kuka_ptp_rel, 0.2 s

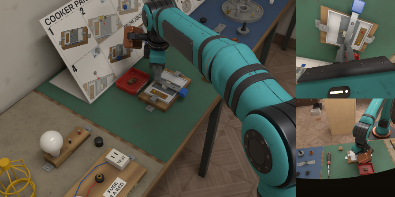R joints 57 19 85 0 75 -64, 491 -656 62, 0 0 -100, -13 99 0, 7. Camera 335 143 788, 16 -68 -72, -97 -23 0

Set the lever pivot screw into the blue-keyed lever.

PTP_REL {A1 -0.06, A2 0.08, A3 0.17, A4 0.00, A5 -0.26, A6 0.05}
GRIP(0.0)
